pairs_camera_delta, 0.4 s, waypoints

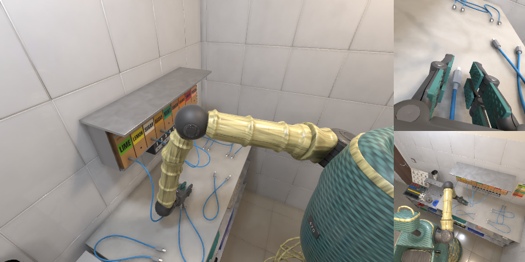R -58 330 1072, 40 -10 91, 90 23 -38, 29. Base. Camera 919, -2 -82 -57

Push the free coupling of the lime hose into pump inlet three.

position x=+3 y=+3 z=+9 | base forward=+0 left=+0 turn_left=+0.0
